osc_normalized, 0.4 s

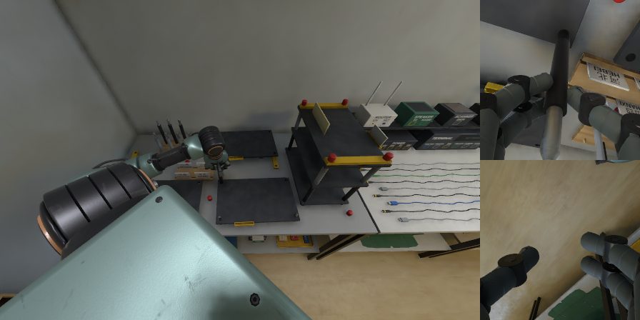R 226 -302 812, 9 -15 -98, 21 97 -12, 36, tips 0 -27 145, 12 26 147, -12 26 147. L 391 410 960, 21 22 -95, -83 55 -5, 10, tips 0 13 145, 12 -14 146, -12 -13 146. Base. Head 40 50. Camera 110 50 1542, 49 41 -77, 64 -77 0

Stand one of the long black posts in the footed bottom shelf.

[0.000, 0.000, 0.000, 0.000, 0.000, 0.000, 0.42, 0.000, 0.000, 0.000, 0.000, 0.000, 0.000, 0.000, 0.000, 0.000, -0.001, 0.000, -0.003, 0.000, 0.000, 0.000, 0.84, 0.000, 0.042, 0.012, 0.000, -0.044, 0.013, 0.000, -0.030, 0.009, 0.000, 0.000, 0.000, 0.000, 0.000]
